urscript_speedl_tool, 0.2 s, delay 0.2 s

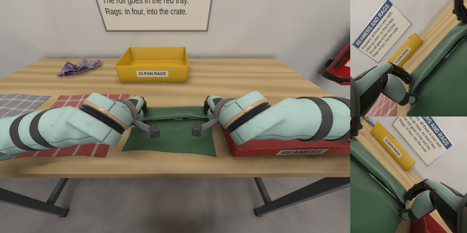R 107 288 292, 0 95 31, 0 -31 95, 33, tips 13 17 104, 18 63 105, 3 63 105. L -104 288 289, 0 95 31, 0 31 -95, 33, tips 13 -17 104, 18 -63 105, 4 -63 105. Base. Head 0 22. Camera 307, 0 70 71, 100 0 0

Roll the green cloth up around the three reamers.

speedl(in_tool([-0.001, 0.015, -0.051, 0.14, 0.00, 0.00]), a=5) # right
rq_move(104) # right
set_thumb([0.000, -0.013, -0.002]) # right
set_index([-0.001, 0.011, 0.001]) # right
set_middle([0.000, 0.007, 0.000]) # right
speedl(in_tool([-0.004, -0.011, -0.045, -0.13, 0.00, -0.01]), a=5) # left
rq_move(102) # left
set_thumb([-0.003, 0.011, 0.001]) # left
set_index([0.000, -0.008, 0.000]) # left
set_middle([0.000, -0.007, 0.000]) # left
set_base([0.000, 0.000, 0.00])
set_head([0.00, 0.00])
